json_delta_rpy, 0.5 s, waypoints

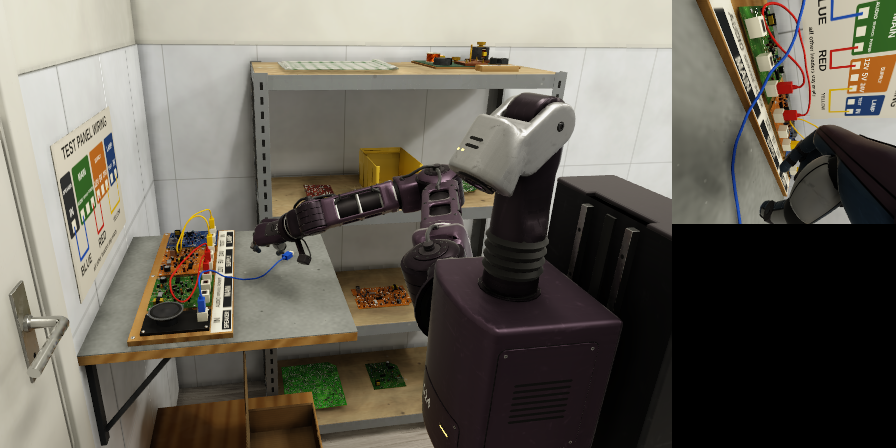R 304 -624 926, -4 -67 -74, 98 -19 11, 21, tips 12 16 105, 13 63 106, 5 37 62, -8 33 55, -18 33 50. Base. Camera 335 477 1434, -16 -91 -37, -99 16 2

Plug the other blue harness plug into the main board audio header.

{"arm": {"position": {"x": -29.6, "y": -64.0, "z": -27.2}, "rotation": {"roll": -1.2, "pitch": 2.8, "yaw": -23.2}, "thumb": {"thumb_x": 0.5, "thumb_y": 0.5, "thumb_z": 0.3}, "index": {"index_x": 0.1, "index_y": -0.2, "index_z": 0.0}, "middle": {"middle_x": 0.0, "middle_y": -0.2, "middle_z": -0.5}, "ring": {"ring_x": -0.1, "ring_y": 0.6, "ring_z": -0.8}, "little": {"little_x": 0.2, "little_y": 0.0, "little_z": 0.1}}}
